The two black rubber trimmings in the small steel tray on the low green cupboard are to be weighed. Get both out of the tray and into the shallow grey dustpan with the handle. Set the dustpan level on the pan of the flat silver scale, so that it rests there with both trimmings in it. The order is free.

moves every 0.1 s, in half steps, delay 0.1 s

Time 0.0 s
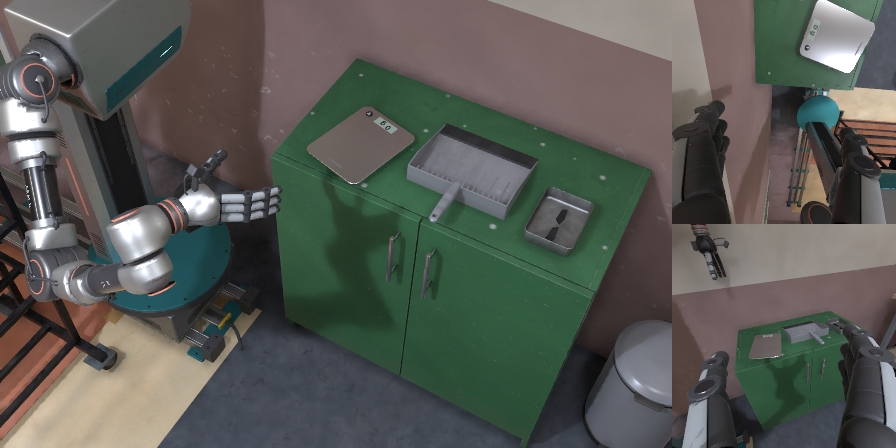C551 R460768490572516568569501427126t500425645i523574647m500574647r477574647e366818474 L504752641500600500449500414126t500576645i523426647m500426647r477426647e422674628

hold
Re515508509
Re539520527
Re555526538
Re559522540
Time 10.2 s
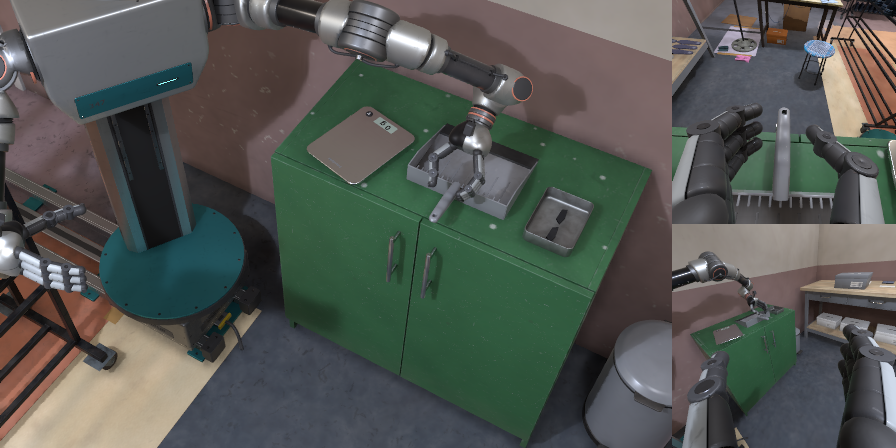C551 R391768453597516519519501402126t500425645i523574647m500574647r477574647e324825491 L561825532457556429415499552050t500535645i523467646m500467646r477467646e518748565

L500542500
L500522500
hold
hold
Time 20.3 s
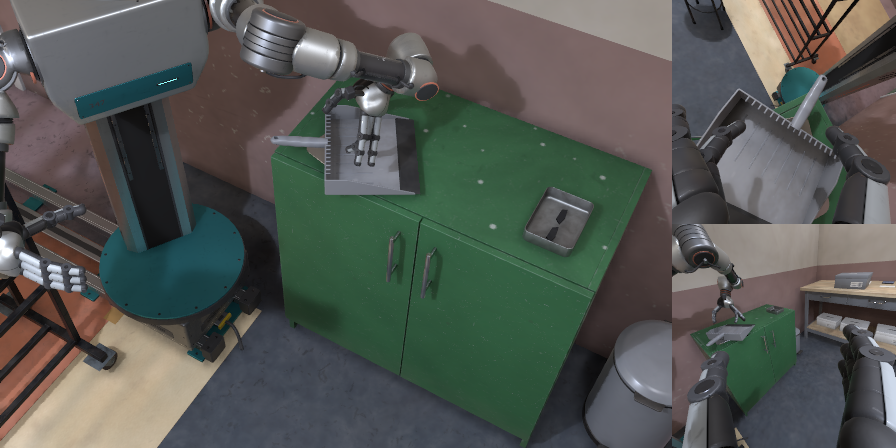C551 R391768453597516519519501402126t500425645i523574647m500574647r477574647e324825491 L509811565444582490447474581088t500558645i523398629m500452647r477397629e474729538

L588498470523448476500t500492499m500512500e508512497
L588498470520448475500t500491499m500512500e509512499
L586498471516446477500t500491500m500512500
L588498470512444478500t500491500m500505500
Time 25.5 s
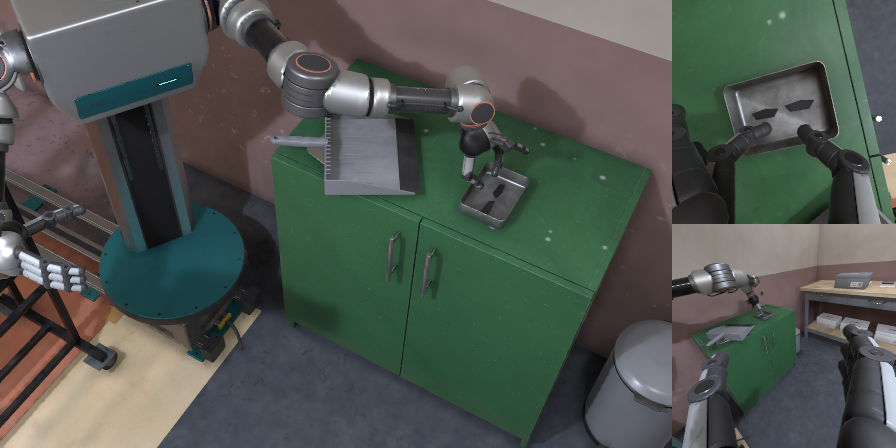C551 R391768453597516519519501402126t500425645i523574647m500574647r477574647e324824491 L585828545527595484418514445027t500524645i523397629m500479646r477401633e490755539

L502498489519554504500t500499500i500500501m500501500r500496496e515508509
L503498486519556504500t500495499i500501501m500507498r500497497e515506509
L503498486517556504500t500489496i500505504m500516494r500502502e518508510
L504500488515554505500t500500501i500500499m500501500r500499499e519508511
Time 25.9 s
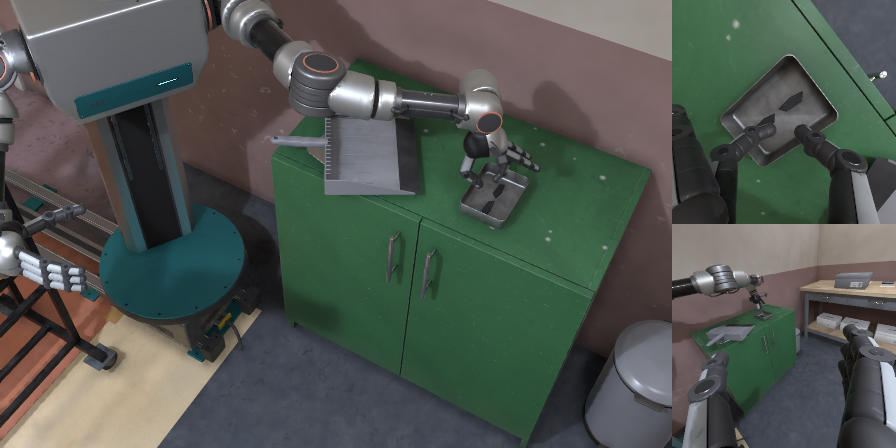C551 R391768453597516519519501402126t500425645i523574647m500574647r477574647e324825491 L585827542518598489402517488017t500520644i523399631m500485644r477399630e494757541

L503500486514554507500t500503502m500492503e521504515
L503500486514556507500i500492493
L505502485513554508500r500496496
L505504485510550508500i500496496m500497501r500496496
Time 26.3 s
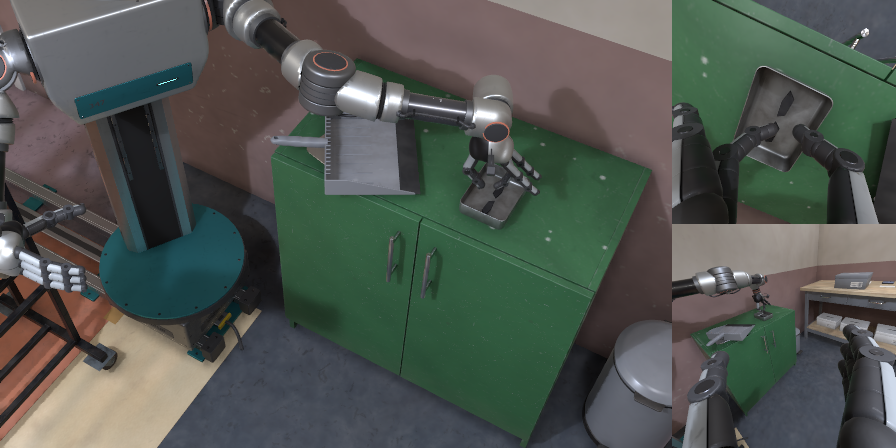C551 R391768453597516519519501402126t500425645i523574647m500574647r477574647e324825491 L585827539509599494406510531020t500520645i523400632m500482646r477401633e499759544

L504504488506540506500t500501500i500498498
L503504491503528505500i500498498
L501502494502514503500
hold
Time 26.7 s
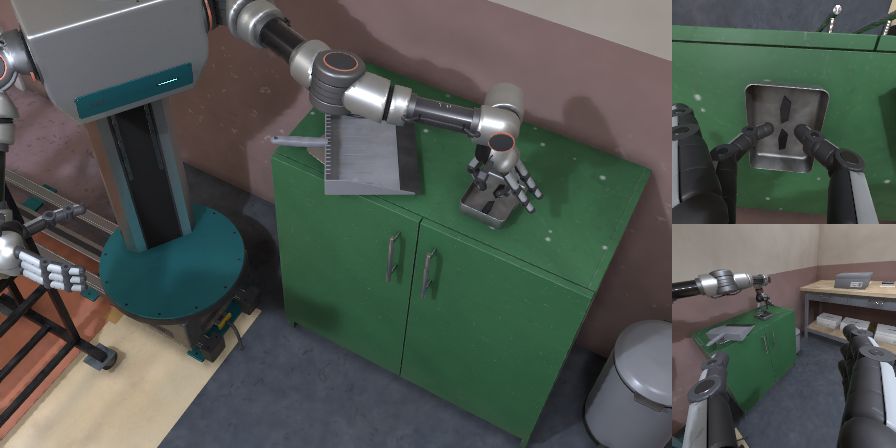C551 R391768453597516519519501402126t500425645i523574647m500574647r477574647e324825491 L586828537503600498417504556023t500521645i523399631m500481647r477401632e502760547

L500500500
hold
L500504500
L501518497499500498500
L500534496
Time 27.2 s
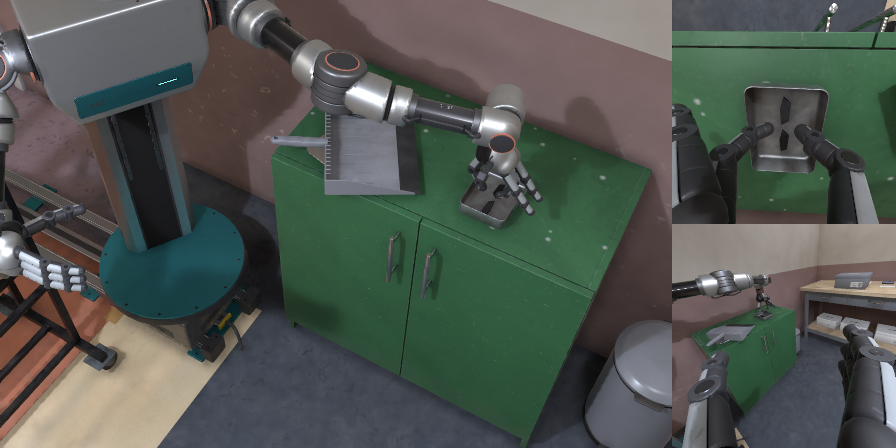C551 R391768453597516519519501402126t500425645i523574647m500574647r477574647e324825491 L586829537503600498418504556023t500521645i523399631m500481647r477401632e502761547

L501540497
L502538499
L500530500
L500522500e499502503
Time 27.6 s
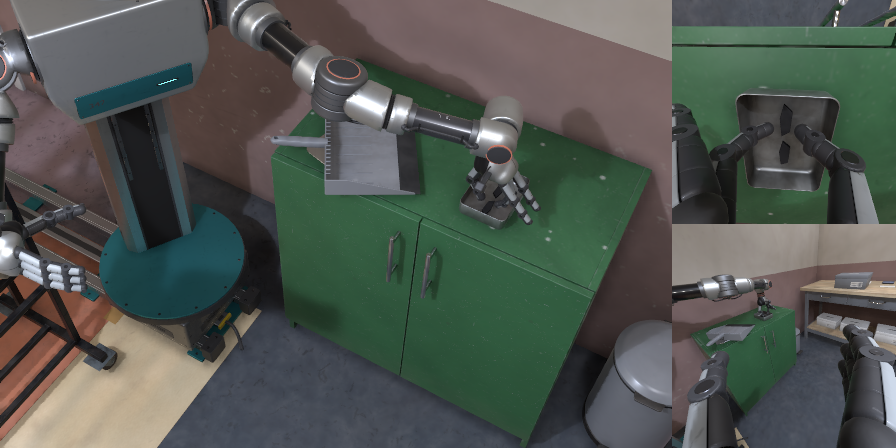C551 R391768453597516519519501402126t500425645i523574647m500574647r477574647e324825491 L586837536504600497418504557023t500521645i523399631m500481647r477401633e503766547

L500512500e501502502
Le500502500
hold
L499500498
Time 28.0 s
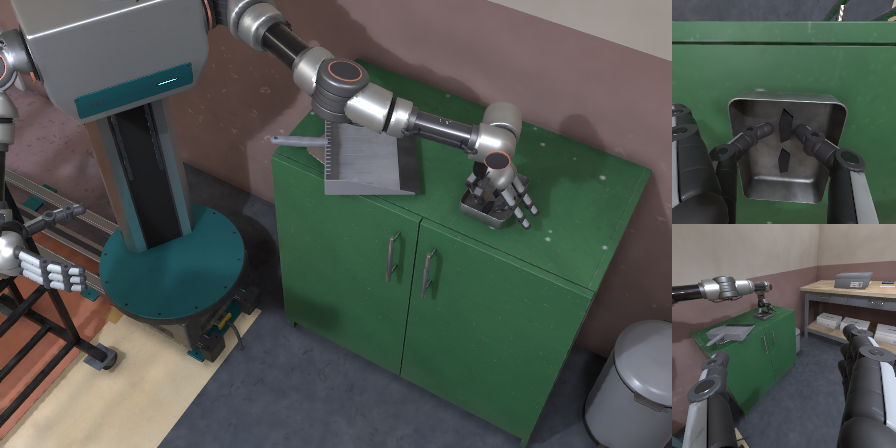C551 R391768453597516519519501402126t500425645i523574647m500574647r477574647e324825491 L586840536504600497418505556023t500521645i523399631m500481647r477401633e503767547

hold
hold
Lt500495500i500499499m500505500r500496497
hold
Lt500495500m500505500
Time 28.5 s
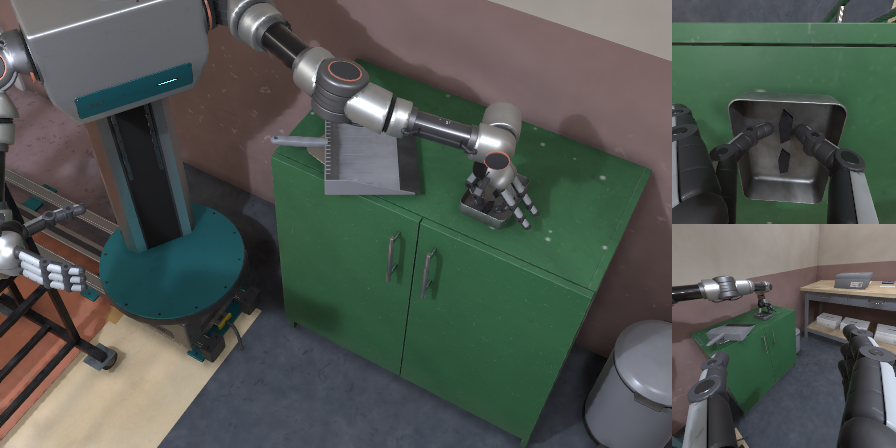C551 R391768453597516519519501402126t500425645i523574647m500574647r477574647e324825491 L586840536504600497418505556019t500519645i523399631m500483647r477400631e503766547

Lt500495500i500498498m500505500
Lt500495500m500505500
Lt500495500m500505500
Lt500495500m500505500
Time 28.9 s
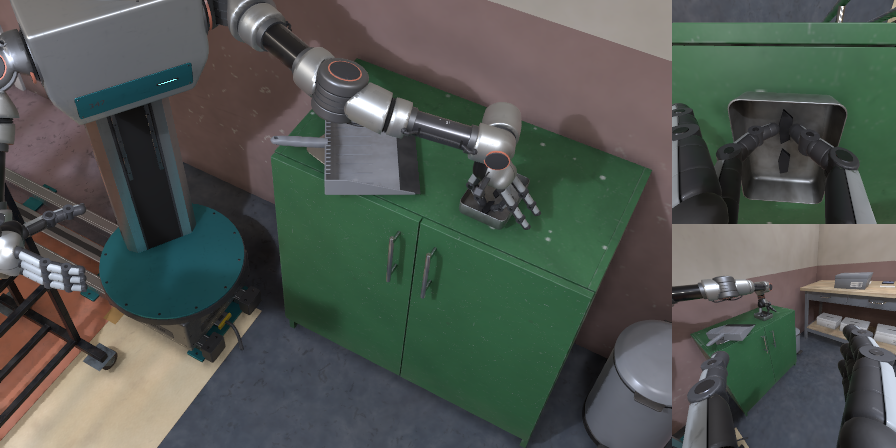C551 R391768453597516519519501402126t500425645i523574647m500574647r477574647e324825491 L586840536504600497418505556008t500514645i523400632m500488647r477398629e503766547

Lt500495500m500505500
Lt500501500m500506500
Lt500498499m500505498
L500504500t500494498i500500499m500510496r500503503
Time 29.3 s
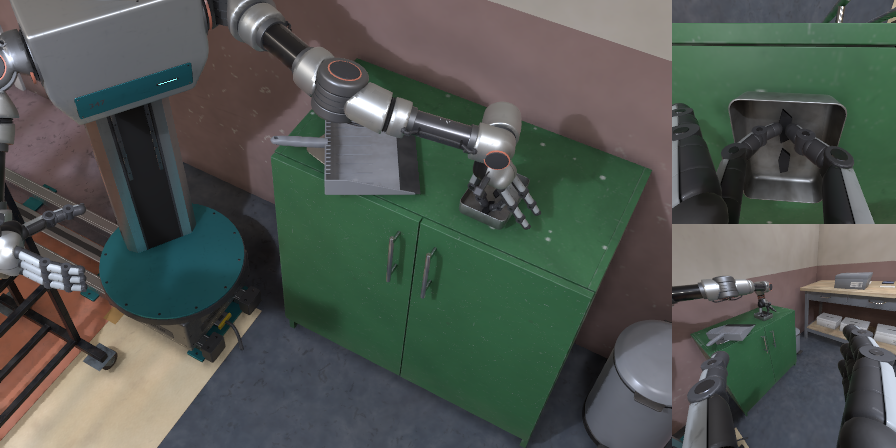C551 R391768453597516519519501402126t500425645i523574647m500574647r477574647e324825491 L586839536504600497418505556002t500511645i523400632m500492648r477398629e503766547

Lt500493498i500503503m500509496r500506505
Li500505504r500506505
Li500504503r500506505
Li500504503r500506505
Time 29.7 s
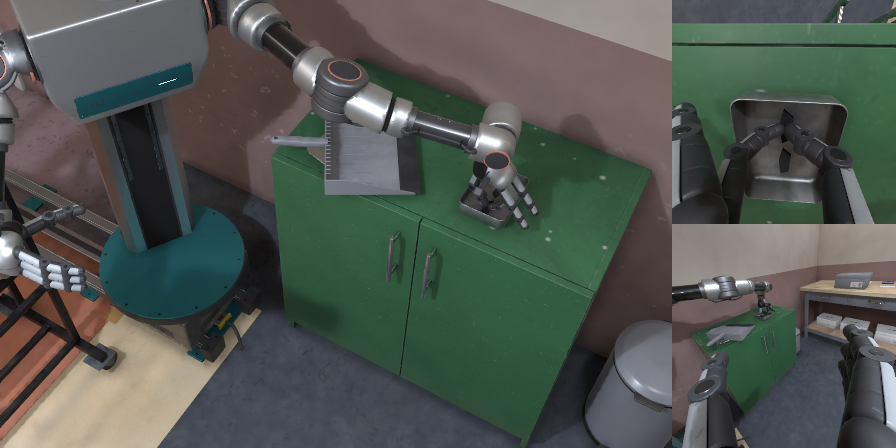C551 R391768453597516519519501402126t500425645i523574647m500574647r477574647e324825491 L586839536504600497418505556000t500509645i523404635m500493647r477402633e503766547

Li500504503r500506505
Li500504503r500503502
L500498500t500497498i500502501m500506496
L500494500t500504499i500496497m500498498r500496497
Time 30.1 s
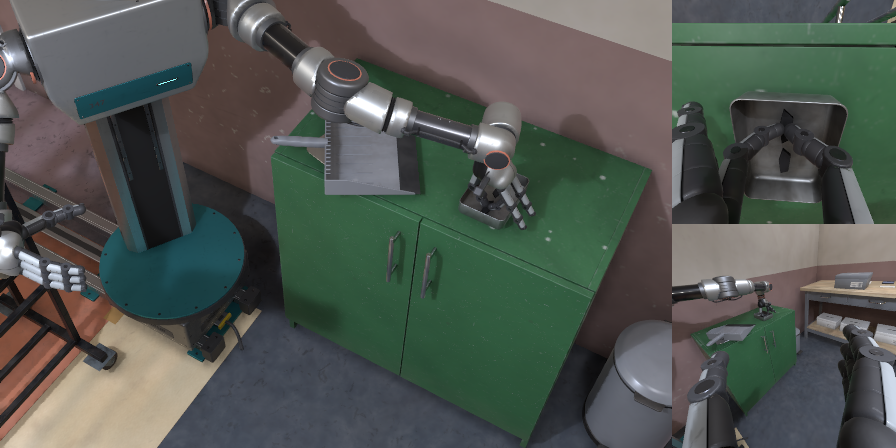C551 R391768453597516519519501402126t500425645i523574647m500574647r477574647e324825491 L586839536504600497418505556000t500509645i523409639m500493647r477410639e503766547

L500492500t500511500i500494495m500489500r500488490
Lt500513501i500491493m500486501
Li500492493
Li500493494r500494495
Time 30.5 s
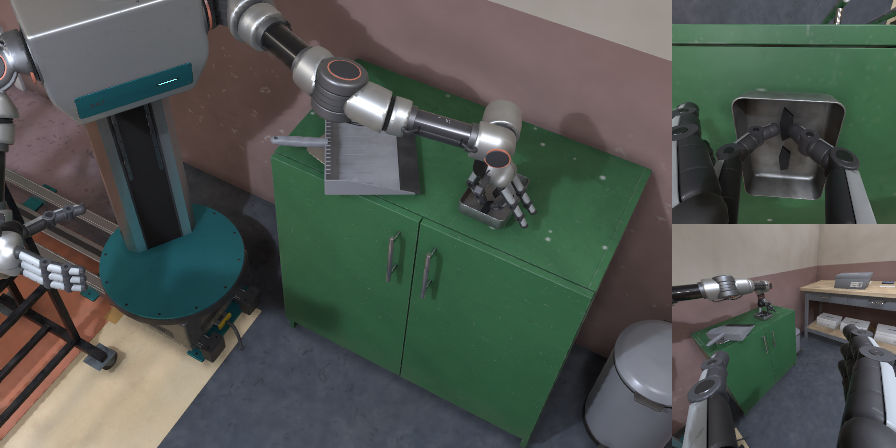C551 R391768453597516519519501402126t500425645i523574647m500574647r477574647e324825491 L586838536504600497418505556018t500519645i523403634m500483647r477404635e503766547

Lr500494495
L503504501r500494495
L501512502r500496496
L500514500r500498498
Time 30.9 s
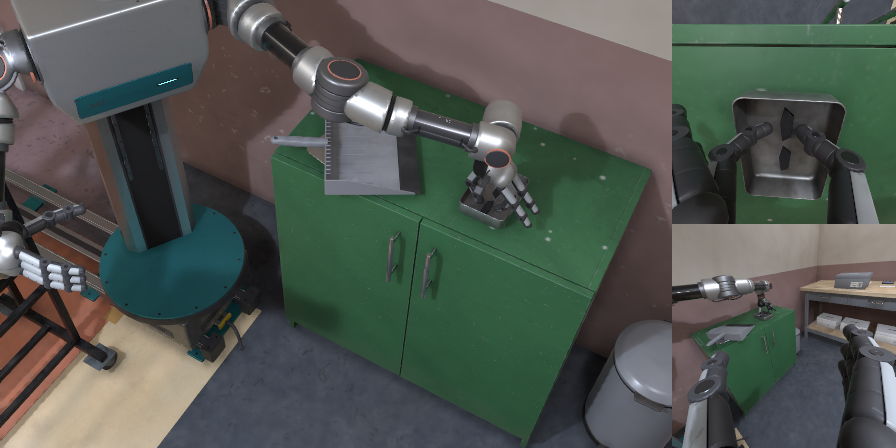C551 R391768453597516519519501402126t500425645i523574647m500574647r477574647e324825491 L586838536504600497418505556025t500522645i523398629m500479647r477400631e503766547

L500508500
hold
hold
Lt500497500m500503500
L500504500502500503500t500495500m500505500
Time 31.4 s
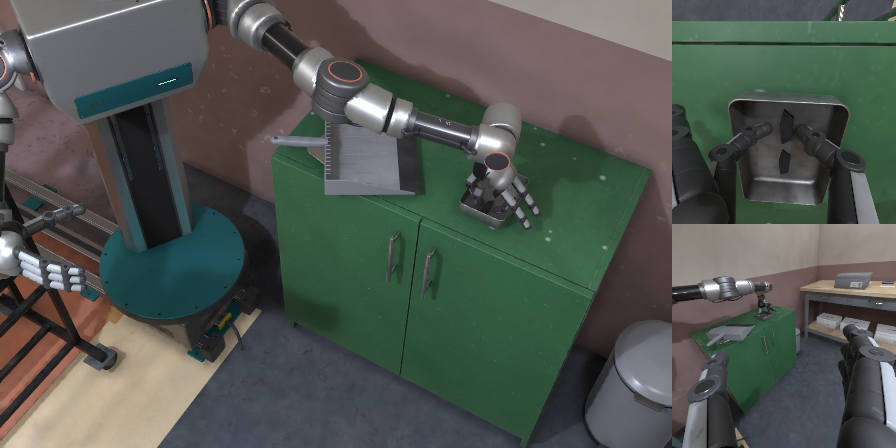C551 R391768453597516519519501402126t500425645i523574647m500574647r477574647e324825491 L586840536504600497418505556025t500522645i523397629m500480647r477398629e503767547

L502504499503500505500t500494500m500505500
L502502499t500495500m500506500
Lt500495500m500506500
L502500499t500495500m500506500
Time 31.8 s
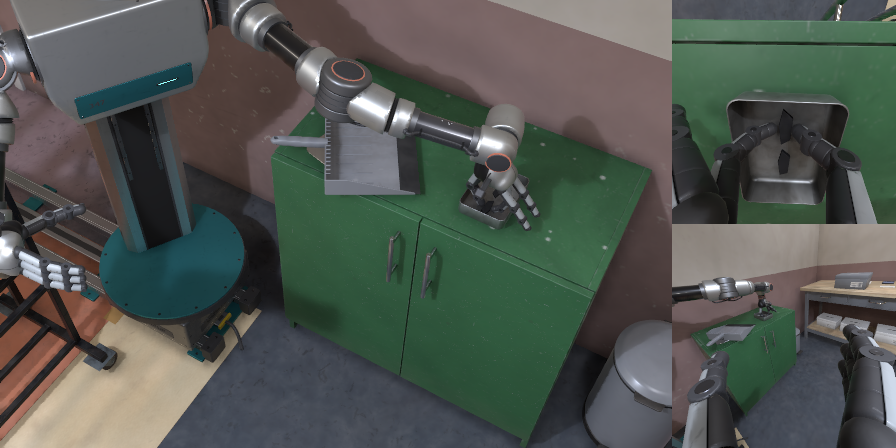C551 R391768453597516519519501402126t500425645i523574647m500574647r477574647e324825491 L586840536501600499417502556014t500517645i523397629m500485647r477398629e505768549

Lt500495500m500506500
Lt500498499i500501501m500504498
L500502500t500495498i500505504m500509496r500505504
Lt500495497i500506505r500506505
Lt500493497i500506505m500509496r500506505
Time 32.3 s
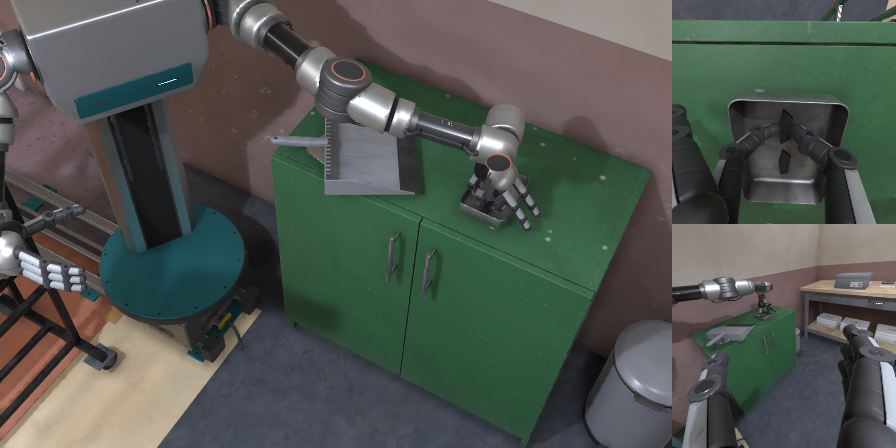C551 R391768453597516519519501402126t500425645i523574647m500574647r477574647e324825491 L586840536502600499418502556008t500515645i523400631m500489647r477400631e505768549

Li500506505m500508497r500506505
Li500506505r500506505
L500502500t500496499i500507505m500507498r500507505
Li500505503m500506498r500504503e506488501
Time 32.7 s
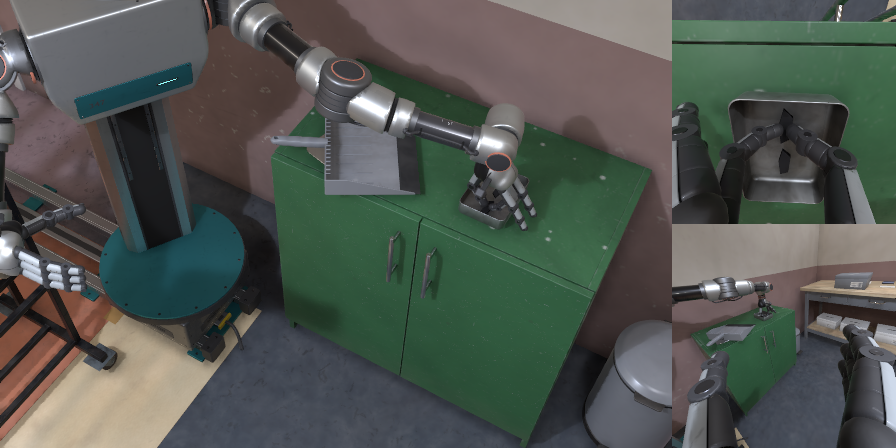C551 R391768453597516519519501402126t500425645i523574647m500574647r477574647e324825491 L586840536502600499418502557001t500510643i523407637m500492645r477407637e505767549

Le504480502
Li500503502r500501500e504480502
Li500504502r500499499e507478503
L500502500r500500499
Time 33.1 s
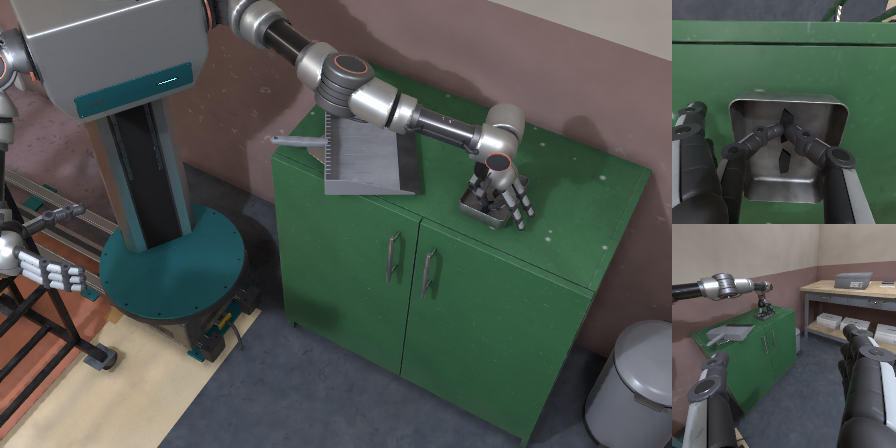C551 R391768453597516519519501402126t500425645i523574647m500574647r477574647e324825491 L586840536502600499417502556000t500510643i523411640m500492646r477410639e505764549

Lr500503502
L500500500i500503502r500505503
L500498500r500506503
Lr500503501
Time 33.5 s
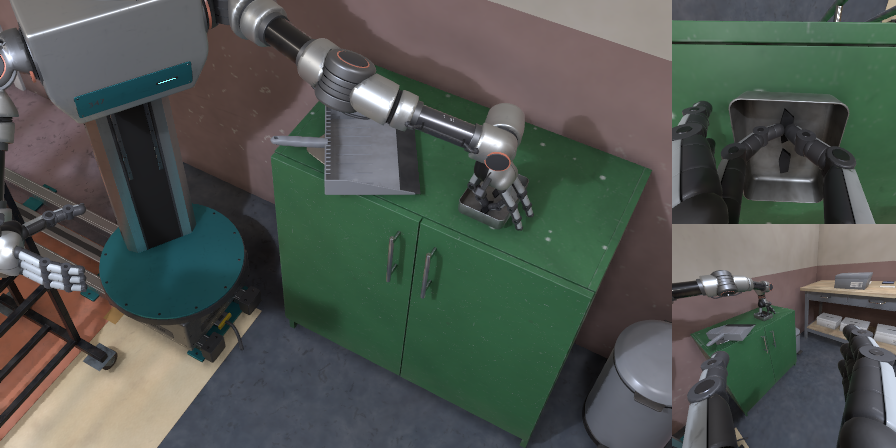C551 R391768453597516519519501402126t500425645i523574647m500574647r477574647e324824491 L586840536501600499418502556000t500510643i523416642m500493645r477414641e506762549

L500498500i500501500r500503501
Li500500499
L500498500
L500494500
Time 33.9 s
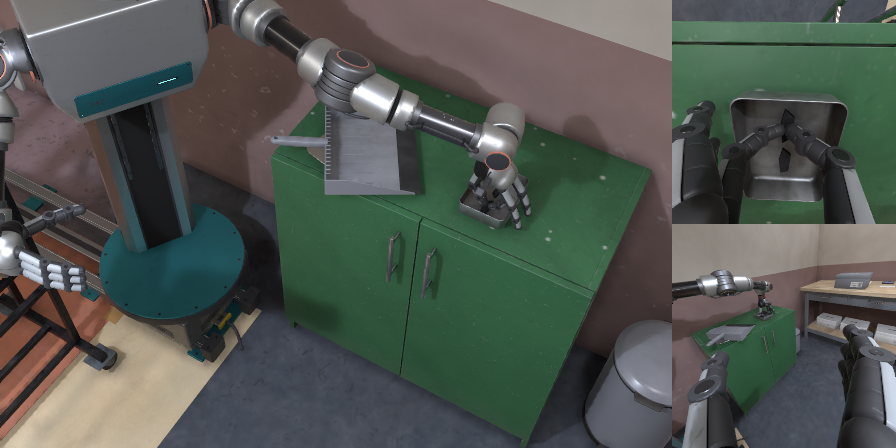C551 R391768453597516519519501402126t500425645i523574647m500574647r477574647e324824491 L586839536502600499418502557000t500511644i523418643m500493645r477417642e505762549

L500490500
L500472500i500500501
L498452501
L478440510497500495500e463440476
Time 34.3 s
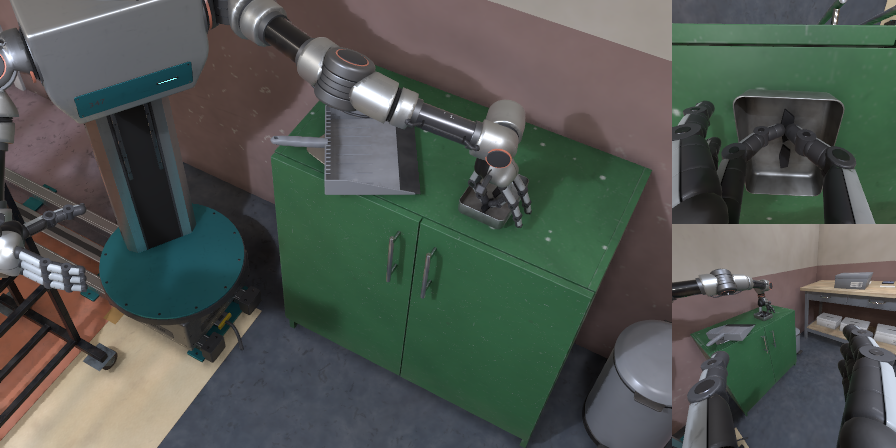C551 R391768453597516519519501402126t500425645i523574647m500574647r477574647e324824491 L586835536502600499418502557000t500511644i523417643m500494645r477417642e505758549

L449442521492500488500e426418455
L422456531491500482500e400418448
L408474538488500477500i500499499
L402488544486500478500
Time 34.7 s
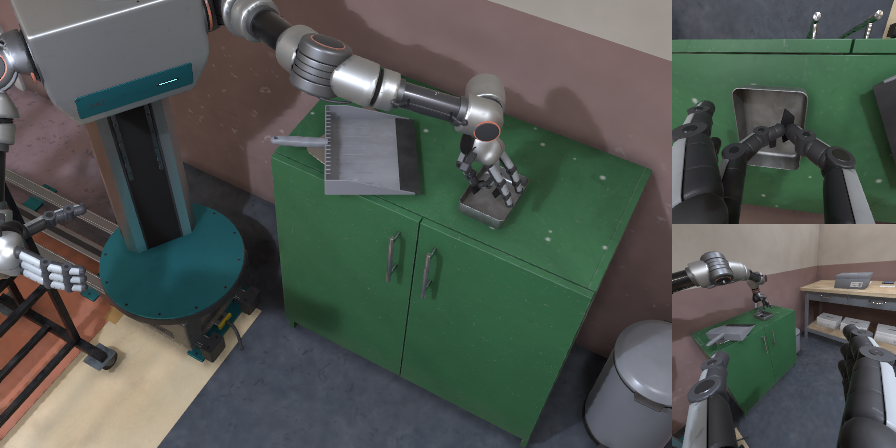C551 R391768453597516519519501402126t500425645i523574647m500574647r477574647e324825491 L574824541513599491419515556000t500511644i523417643m500494645r477417642e484740539

L402492544488500482500i500500499e411432484
L402496544492500484500i500501500e424432497
L402500544493500485500
L404502543493500490500
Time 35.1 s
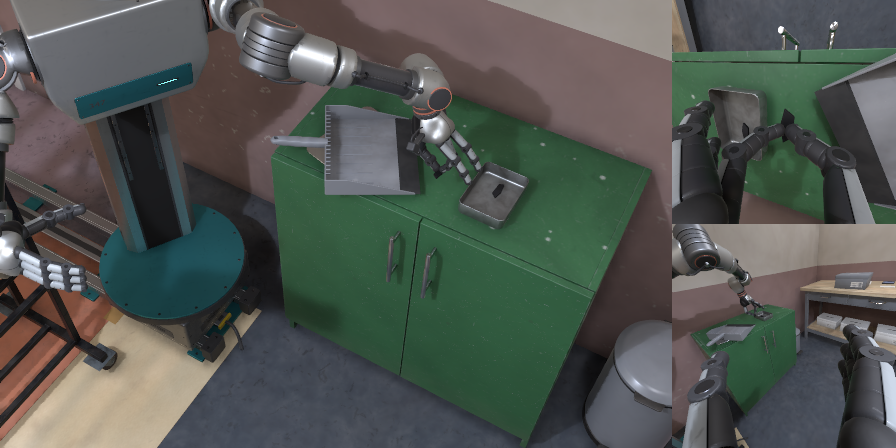C551 R391768453597516519519501402126t500425645i523574647m500574647r477574647e324825491 L555822550526595483422532554000t500511644i523418643m500494645r477417642e470728537

L403506541495500496500
L404510543496500498500e460462512
L406512542497502499500e481440529
L412516540497502502500e500442533
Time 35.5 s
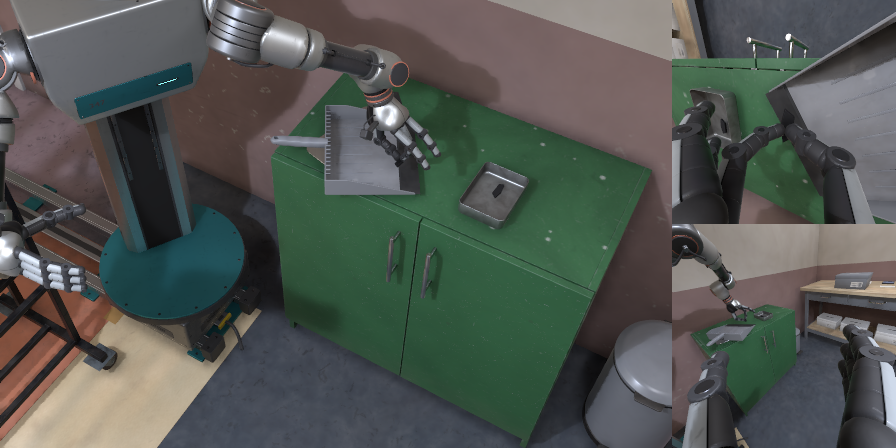C551 R391768453597516519519501402126t500425645i523574647m500574647r477574647e324825491 L534823559533592478424540552000t500511644i523418643m500494645r477417642e458720538

L420526535497500502500e514458529
L448536522e524488511
L476540511e526518493
L493528504
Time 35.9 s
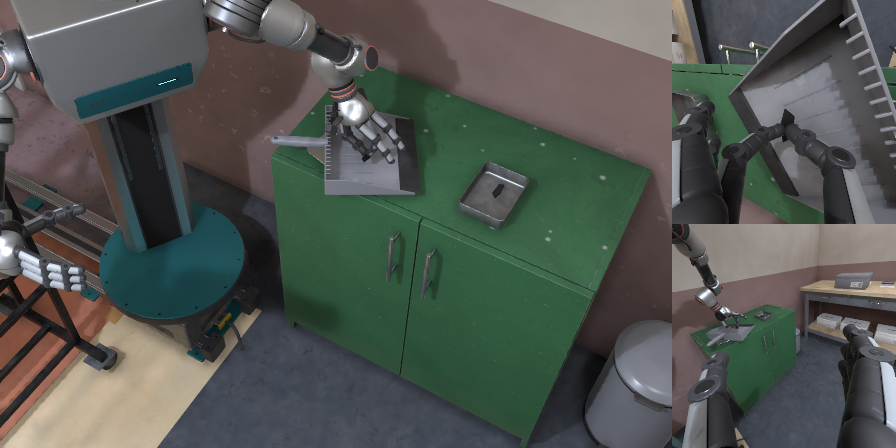C551 R391768453597516519519501402126t500425645i523574647m500574647r477574647e324825491 L517829566533591476425541552000t500511644i523418643m500494645r477417642e461713542

L498512501
hold
hold
L500496500
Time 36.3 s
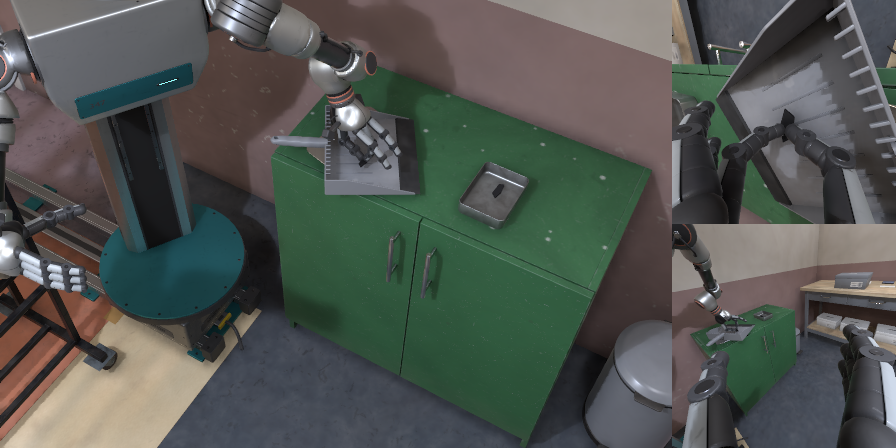C551 R391768453597516519519501402126t500425645i523574647m500574647r477574647e324825491 L517832567533591476424540552000t500511644i523418643m500494645r477417642e462715541

L502494499t500500499i500496498m500501499r500497499
Lt500506500i500488493m500494500r500488493
Lt500510501i500484490m500488501r500484490
Lt500510502i500487491m500487502r500485490
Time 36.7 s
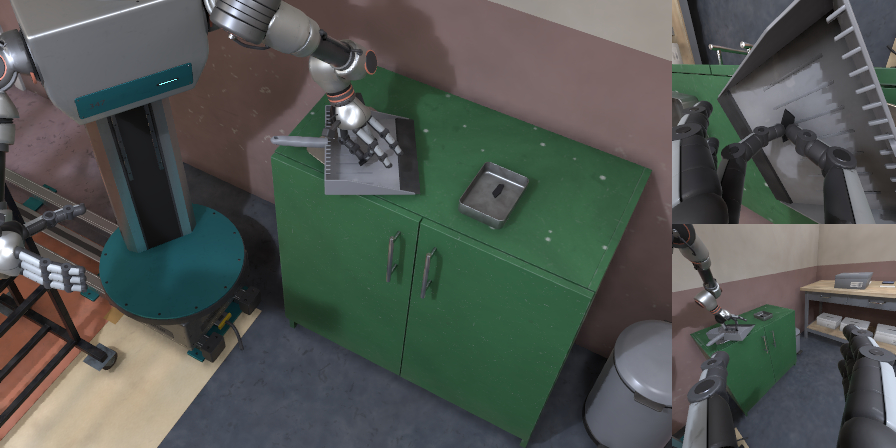C551 R391768453597516519519501402126t500425645i523574647m500574647r477574647e324825491 L517831566532592476424540552001t500512643i523413641m500493645r477413641e461714542

Lt500507501i500490492r500490492
hold
L500490500
L503466501
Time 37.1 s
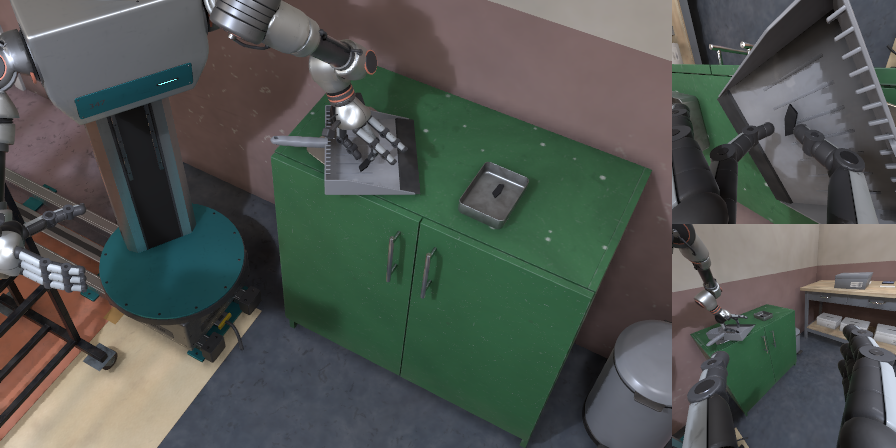C551 R391768453597516519519501402126t500425645i523574647m500574647r477574647e324825491 L517831566532592476424540552023t500521645i523398630m500481647r477398630e461713542

L518450495
L553454487503500501500
L589468478506500501500
L607482474506498501500
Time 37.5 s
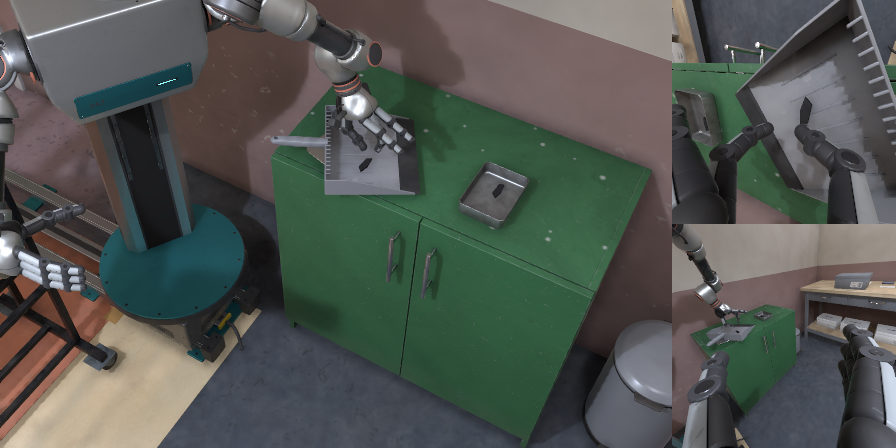C551 R391768453597516519519501402126t500425645i523574647m500574647r477574647e324825491 L525821565532592477424540552023t500522645i523398629m500480647r477398630e462706548

L611494473506498501500
L611500473507498503500
L611506473509498506500
L612512475509500511500
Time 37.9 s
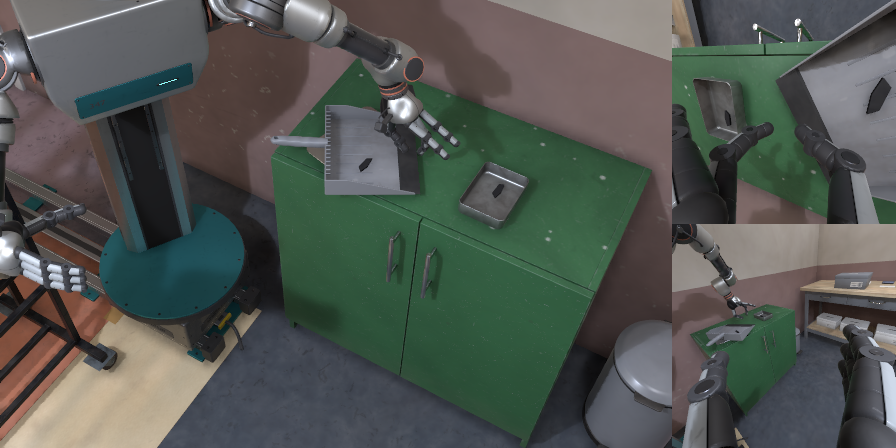C551 R391768453597516519519501402126t500425645i523574647m500574647r477574647e324825491 L550820559529594482422534553023t500522645i523398629m500480647r477398630e474716545

L611516473509500513500e579570497
L611520473510500515500e585576507
L610522474511500517500e592584517
L605524475510500520500e599592531
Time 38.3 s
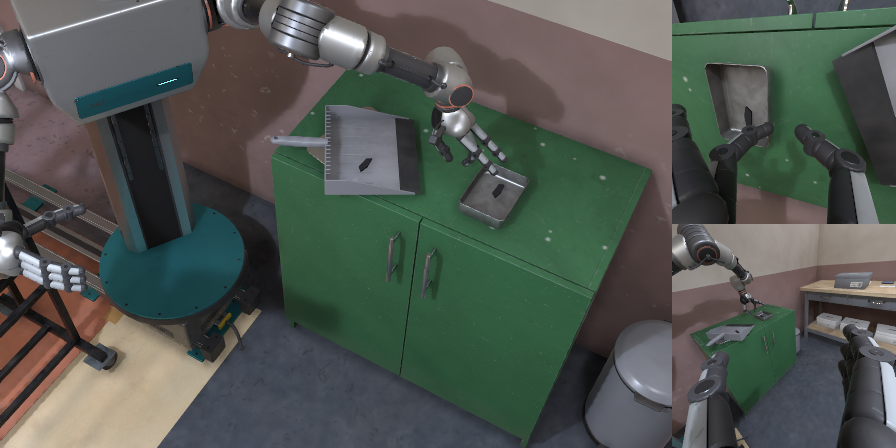C551 R391768453597516519519501402126t500425645i523574647m500574647r477574647e324825491 L574823553517598490419520555023t500522645i523398629m500480647r477398630e493733546

L594524480509500518500e595588543
L571522485507500515500e575574547
L546514490503500508500e550550537
L518506495501500502500e521520517
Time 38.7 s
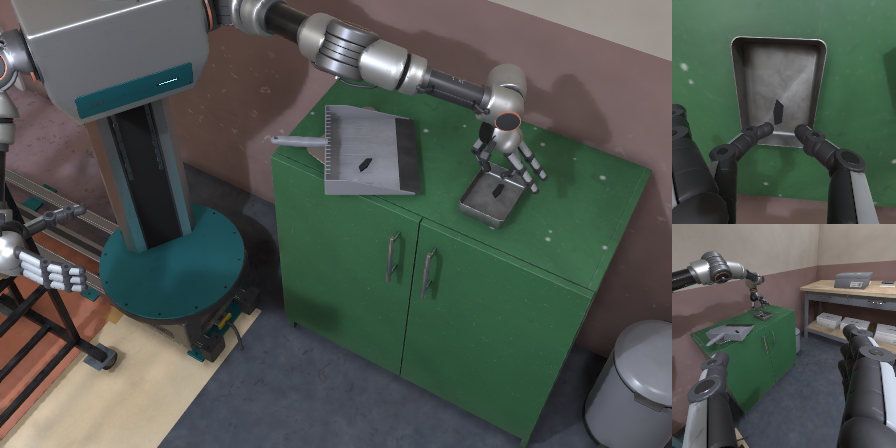C551 R392768453597516519519501402126t500425645i523574647m500574647r477574647e324825491 L593828549504600498417505556023t500522645i523398629m500480647r477398630e511749555

Le504504502
hold
hold
hold
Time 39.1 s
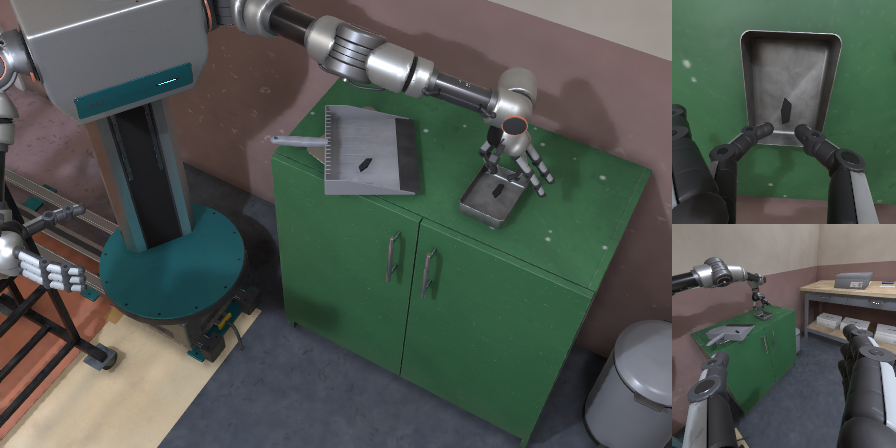C551 R391768453597516519519501402126t500425645i523574647m500574647r477574647e324825491 L594828549504600498417504556023t500522645i523398629m500480647r477398630e511750556

L501522502499500503500
L500540500500500504500
L503546501502502503500
L503542501
